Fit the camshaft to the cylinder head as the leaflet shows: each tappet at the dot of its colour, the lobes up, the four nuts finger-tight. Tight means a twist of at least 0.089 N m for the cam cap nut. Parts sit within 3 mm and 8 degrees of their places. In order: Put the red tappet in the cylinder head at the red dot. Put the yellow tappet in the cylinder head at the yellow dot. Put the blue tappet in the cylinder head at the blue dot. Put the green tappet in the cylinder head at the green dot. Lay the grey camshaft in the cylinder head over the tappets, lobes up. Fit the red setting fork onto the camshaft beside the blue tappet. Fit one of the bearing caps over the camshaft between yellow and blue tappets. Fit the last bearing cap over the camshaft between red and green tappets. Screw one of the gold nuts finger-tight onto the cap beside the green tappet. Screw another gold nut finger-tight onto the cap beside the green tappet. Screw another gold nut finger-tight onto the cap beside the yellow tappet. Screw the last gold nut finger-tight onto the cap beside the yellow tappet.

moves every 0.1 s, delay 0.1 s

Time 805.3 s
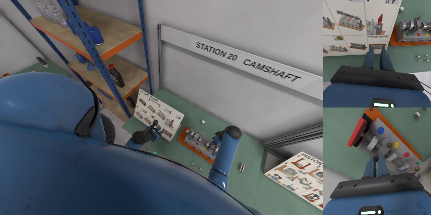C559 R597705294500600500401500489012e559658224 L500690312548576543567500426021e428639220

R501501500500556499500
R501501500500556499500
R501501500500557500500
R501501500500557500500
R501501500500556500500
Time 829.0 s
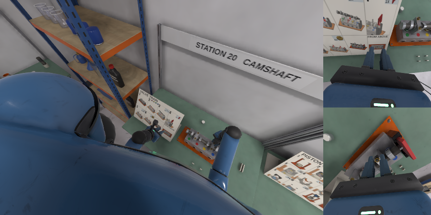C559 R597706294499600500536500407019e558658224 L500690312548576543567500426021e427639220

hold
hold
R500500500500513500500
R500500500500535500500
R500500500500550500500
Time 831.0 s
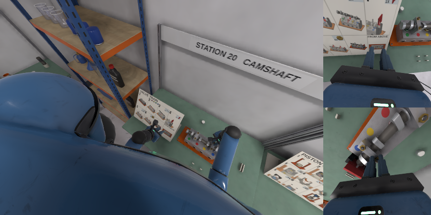C559 R596706294499600500479500598012e559658225 L500690312548576543567500426021e428639220

R501500500500555499500
R501500500500555499500
R501500500500549500500
R501500500500539500500
R501500500500532500500
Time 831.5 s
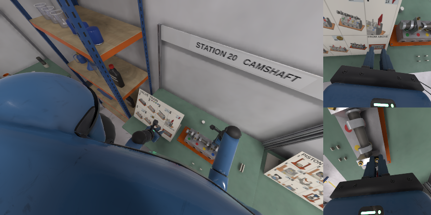C559 R596706294499600500569501572012e559658224 L500690312548576543567500426021e428639220

R501500500500530499500
R501500500500523499500
R500500500500511500500
hold
hold
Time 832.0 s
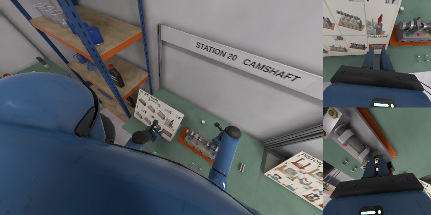C559 R597706294500600500591500542013e558658224 L500690312548576543567500426021e427639220

R500500500500501500510
R500500500500501500508
hold
hold
hold
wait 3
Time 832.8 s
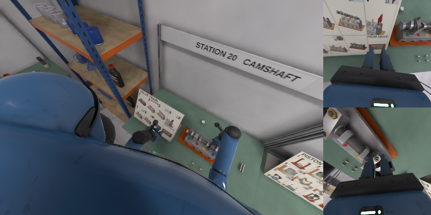C559 R596706294500600500591500541021e558658224 L500690312548576543567500426021e427639220

R500497500
R500492500
R503484498503500499500
R506477495509499496500
R509472492516498493539
R512467489521498490500
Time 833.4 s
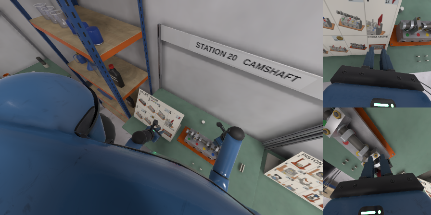C559 R598699292502600506591495542021e557658221 L500690311548577543567500426021e427639220

R513464488524500488500
R513464488524501487500
R512469489519502488500
R510476492514502491500
R507485495508501495500
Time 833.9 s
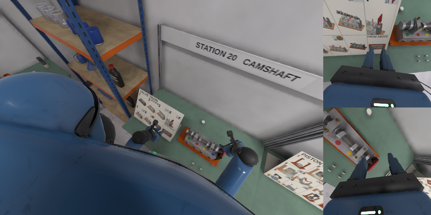C559 R605681287523587544586461533060e543656203 L500690312548576543567500426021e428639220

R503494498
hold
hold
hold
hold
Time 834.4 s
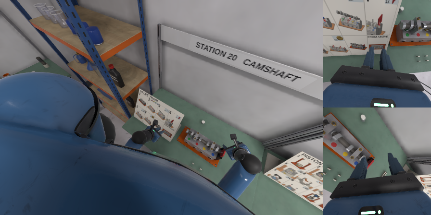C559 R606677285527582550584455529060e539656200 L500690312548577543567500426021e427639220

hold
hold
hold
hold
hold
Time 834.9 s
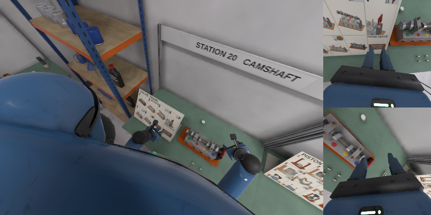C559 R606677285527582550584455529060e539656200 L500690312548576543567500426021e427639220

hold
hold
hold
hold
hold
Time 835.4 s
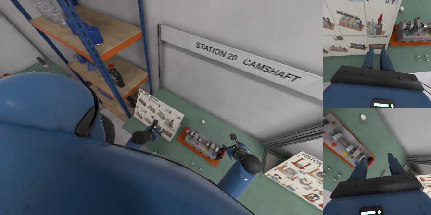C559 R606677285527582550584455529060e539656200 L500690312548576543567500426021e427639220

done
